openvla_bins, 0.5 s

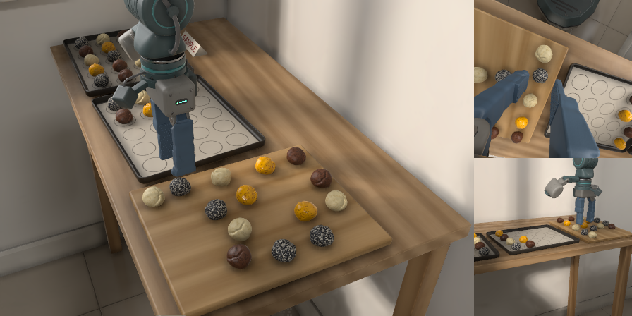R -107 -9 819, -1 80 59, -49 -53 70, 43. Camera 555, 0 -80 -59

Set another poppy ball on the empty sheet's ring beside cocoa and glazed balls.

129 134 128 128 128 128 121
